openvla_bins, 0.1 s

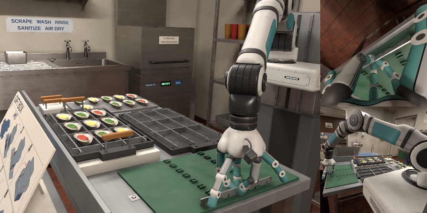R 182 191 703, -1 98 22, -51 -19 84, 1, tips 0 -5 145, 111 -36 129, 6 8 144, -6 8 144, -111 -36 130. Base. Camera 377, 3 -96 -26

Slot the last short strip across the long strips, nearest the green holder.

128 128 128 128 128 128 0 128 128 128 128 128 128 128 128 128 128 128 128 128 128 128 128 128 128
